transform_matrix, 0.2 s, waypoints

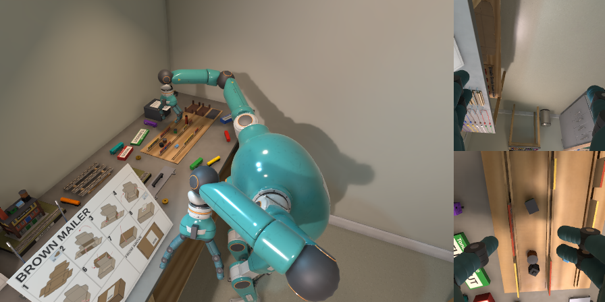R 449 -485 106, -4 1 -100, -91 42 4, 64, tips 0 -44 143, 12 37 139, -12 37 140. L 299 381 207, 12 46 -88, -96 27 1, 126, tips 0 75 145, 12 -74 147, -12 -74 147. Base. Camera 273 717 866, -9 -77 -63, -100 6 6
right matrix: -0.419 -0.907 -0.036 0.449 -0.908 0.419 0.010 -0.485 0.006 0.037 -0.999 0.106; gripper: 0.064; thumb: 0.000 -0.044 0.143; index: 0.012 0.037 0.139; middle: -0.012 0.037 0.140
left matrix: -0.237 -0.964 0.121 0.299 -0.845 0.266 0.465 0.381 -0.480 0.008 -0.877 0.207; gripper: 0.126; thumb: 0.000 0.075 0.145; index: 0.012 -0.074 0.147; middle: -0.012 -0.074 0.147
base: 0.000 0.000 0.000

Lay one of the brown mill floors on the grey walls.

right matrix: -0.427 -0.904 -0.031 0.426 -0.904 0.427 0.007 -0.546 0.007 0.031 -1.000 0.107; gripper: 0.056; thumb: 0.000 -0.038 0.135; index: 0.012 0.035 0.134; middle: -0.012 0.036 0.136
left matrix: -0.237 -0.964 0.121 0.299 -0.844 0.266 0.465 0.381 -0.481 0.008 -0.877 0.207
